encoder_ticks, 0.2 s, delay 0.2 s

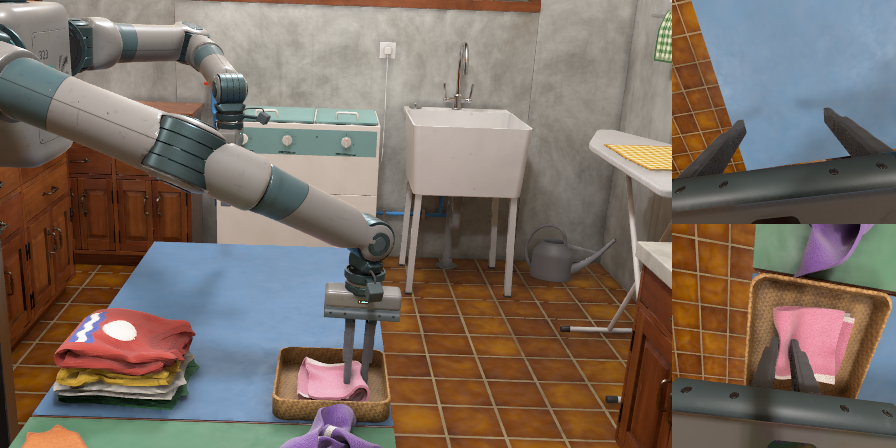R joints 78 26 -112 53 -82 64 -63, 731 -285 816, -4 0 -100, -100 -1 4, 18. L joints 88 67 -106 133 -103 78 66, 422 334 971, 0 0 -100, -2 -100 0, 126. Torso joints 811. Base. Camera 688 -1511 1476, 0 96 -30, 100 1 3
2935,2340,778,2657,1119,2774,1331,18,3049,2815,842,3565,874,2931,2804,126,811,0,0,2048

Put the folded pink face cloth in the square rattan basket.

2928,2325,785,2616,1128,2780,1305,39,3050,2816,842,3565,874,2931,2804,126,811,0,0,2048
